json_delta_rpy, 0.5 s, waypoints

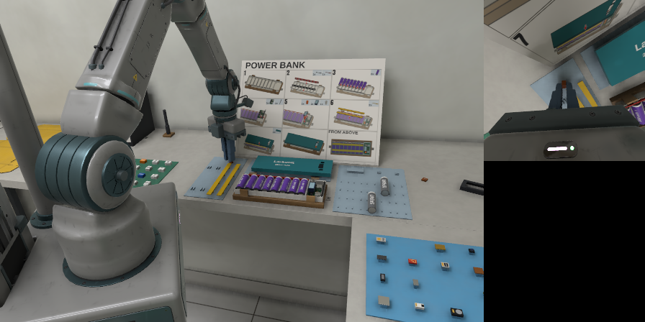R 326 435 24, 0 0 -100, 57 -82 0, 8. Base. Camera 221 -528 501, 13 88 -46, 98 -19 -8

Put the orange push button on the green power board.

{"arm": {"position": {"x": 4.0, "y": -6.9, "z": 34.0}, "rotation": {"roll": 0.0, "pitch": 0.0, "yaw": 0.5}, "grip": 0.00}}
